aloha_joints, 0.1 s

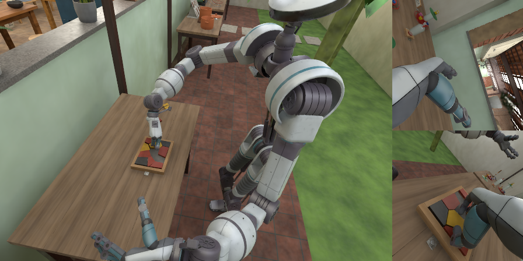R joints 61 49 -80 103 90 -44 -58, 547 -95 34, 13 6 -99, -10 99 4, 21, tips 24 29 133, 25 87 137, 9 56 79. L joints 12 15 40 111 76 -62 57, 607 476 347, 59 -80 13, -80 -54 26, 119, tips 21 13 152, 30 -130 154, 6 -130 154. Torso joints 561. Base. Camera 474 748 949, -14 -72 -68, -99 11 9
[0.216, 0.253, 0.692, 1.939, 1.322, -1.086, 0.994, 1.00, 0.021, 0.013, 0.152, 0.030, -0.130, 0.154, 0.006, -0.130, 0.154, 1.060, 0.862, -1.404, 1.801, 1.564, -0.776, -1.009, 0.18, 0.024, 0.029, 0.133, 0.025, 0.087, 0.137, 0.009, 0.056, 0.079, 0.561, 0.000, 0.000, 0.000]

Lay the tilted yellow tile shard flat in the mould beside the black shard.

[0.217, 0.253, 0.692, 1.939, 1.322, -1.086, 0.995, 1.00, 0.021, 0.013, 0.152, 0.030, -0.130, 0.154, 0.006, -0.130, 0.154, 1.063, 0.865, -1.399, 1.806, 1.576, -0.784, -1.008, 0.20, 0.024, 0.027, 0.133, 0.025, 0.089, 0.137, 0.009, 0.056, 0.079, 0.561, 0.000, 0.000, 0.000]
